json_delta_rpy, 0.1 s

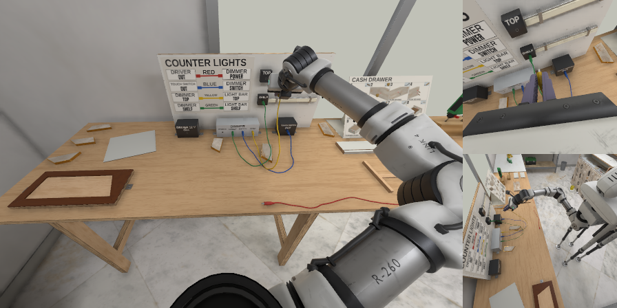R 869 -232 273, 79 -12 -60, -16 -99 -1, 11. Base. Head -4 41. Camera 254 -6 512, 75 -5 -66, -7 -100 0

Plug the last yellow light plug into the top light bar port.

{"arm": {"position": {"x": 21.0, "y": 4.3, "z": 3.7}, "rotation": {"roll": 0.0, "pitch": -0.2, "yaw": 1.6}, "grip": 0.00}}
